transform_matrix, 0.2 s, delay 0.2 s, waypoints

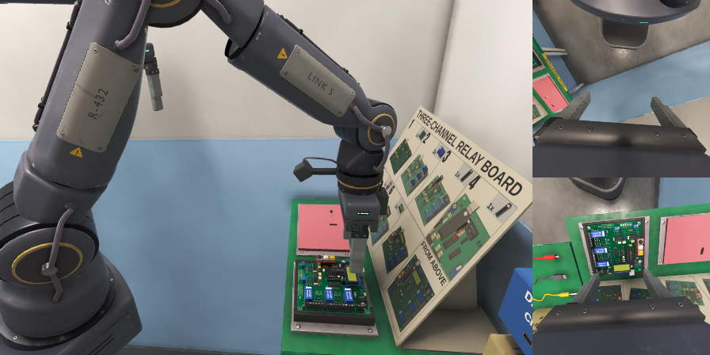R 374 -514 106, 1 0 -100, 90 43 1, 79. L 377 -16 319, 0 0 -100, 0 100 0, 110. Base. Camera -75 -631 460, 76 49 -43, 52 -85 -4
right matrix: -0.430 0.903 0.006 0.374 0.903 0.430 0.001 -0.514 -0.002 0.006 -1.000 0.106; gripper: 0.079
left matrix: -1.000 0.000 -0.003 0.377 0.000 1.000 0.002 -0.016 0.003 0.002 -1.000 0.319; gripper: 0.110
base: 0.000 0.000 0.000

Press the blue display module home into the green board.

right matrix: -0.424 0.906 -0.003 0.353 0.906 0.424 -0.001 -0.480 0.000 -0.003 -1.000 0.156; gripper: 0.100
left matrix: -1.000 0.000 -0.001 0.377 0.000 1.000 0.001 -0.015 0.001 0.001 -1.000 0.319
